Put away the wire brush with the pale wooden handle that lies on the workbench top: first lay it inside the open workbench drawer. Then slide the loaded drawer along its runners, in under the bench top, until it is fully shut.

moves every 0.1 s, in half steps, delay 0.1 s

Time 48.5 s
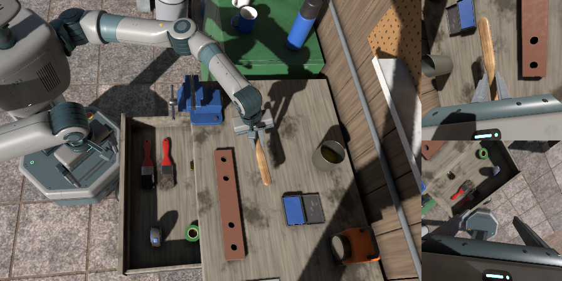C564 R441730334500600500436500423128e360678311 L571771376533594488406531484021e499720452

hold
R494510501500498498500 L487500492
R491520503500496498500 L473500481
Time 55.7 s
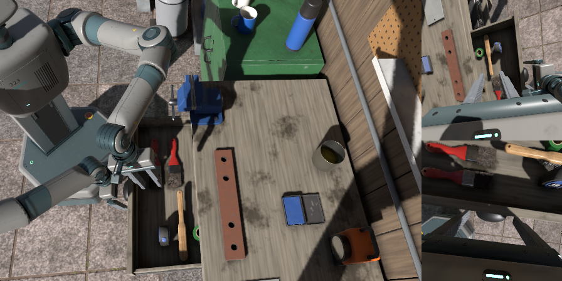C564 R453823345531595503510500400128e371730291 L479761332532594485405531491044e480703424

R668498517505500450500
R666496516505500450500
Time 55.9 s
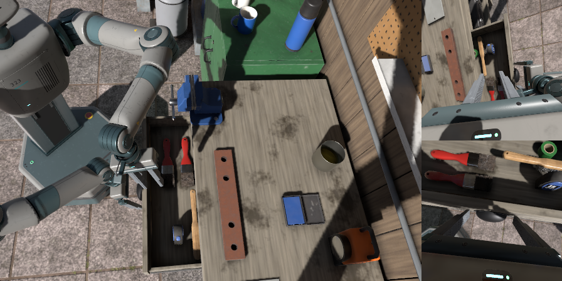C564 R466824346543590504510500400128e375733292 L480762333532594485405531491044e481703424

R660494515505500450500 L496500499
R658494515504500452500
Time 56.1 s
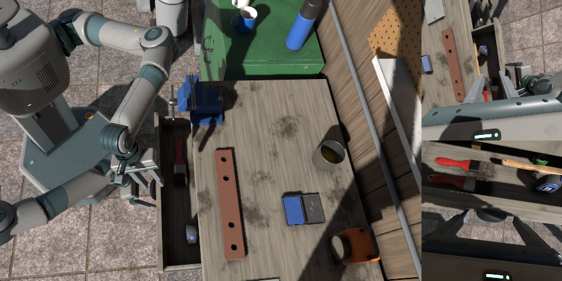C564 R479824347554584505510500400128e379738294 L481762333532594485405531491044e481703424

R658492515504500452500
R658492515506500452500
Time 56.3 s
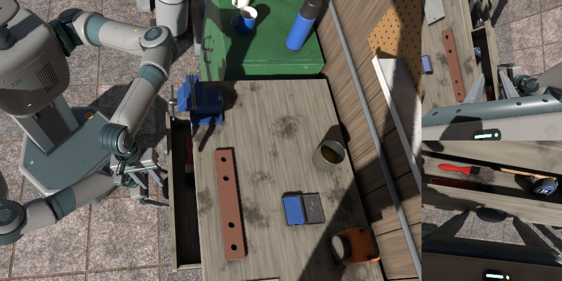C564 R491824348564577506510500400128e382745296 L480762333532594485405531491044e481703424

R656490515506500452500 L498502500
R650488514505500456500
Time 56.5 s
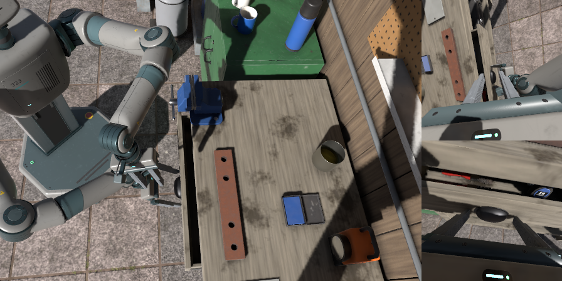C564 R503824350573568507510500400128e386752299 L480762333532594485405531491044e481703424

R630488512503500468500
R608488510501500480500
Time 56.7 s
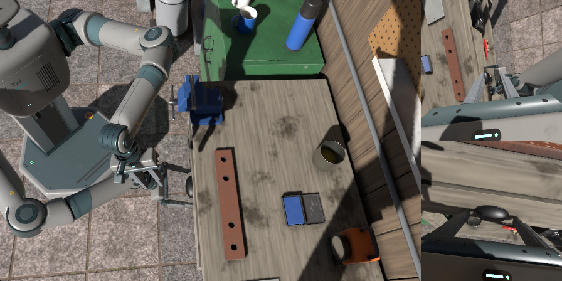C564 R515825351580560508510500400128e389761303 L480762333532594485405531491044e481703424

R582488508
R564488505
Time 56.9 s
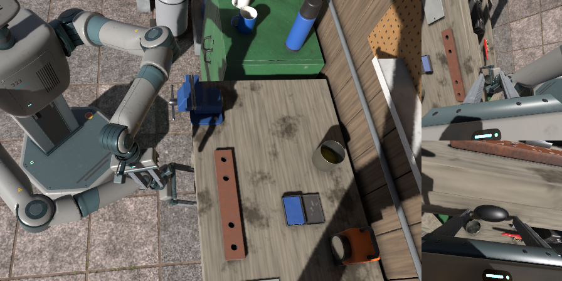C564 R522825351582557508510500400128e393764307 L480762333532594485405531491044e481703424

R550488505
R540488503
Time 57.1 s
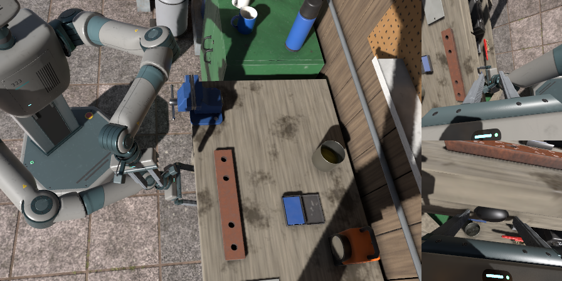C564 R526824352582556508510500400128e397764310 L480762333532594485405531491044e481703424

R530488501
hold
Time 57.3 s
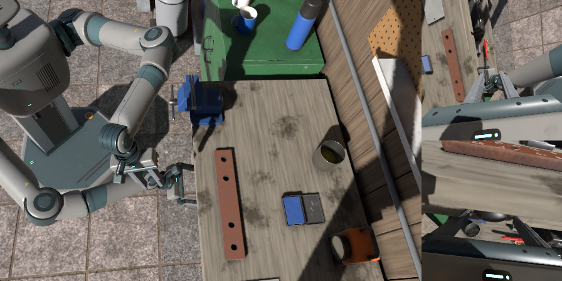C564 R528824352582557508510500400128e399763312 L480762333532594485405531491044e481703424

hold
hold
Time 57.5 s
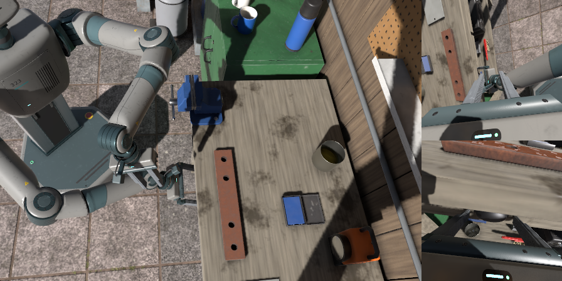C564 R528824352582557508510500400128e399763312 L480761333532594485405531491044e481703424

R516488499 L500502500
R504486499
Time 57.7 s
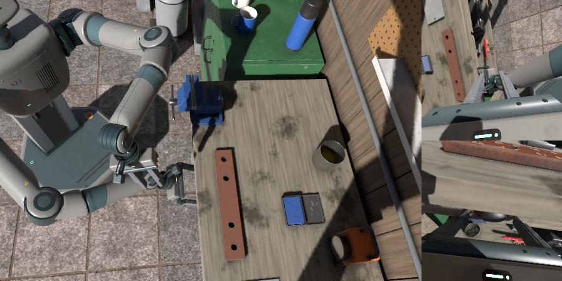C564 R528824352582557508510500400128e399763312 L480762333532594485405531491044e481703424

R482484497
R454482494
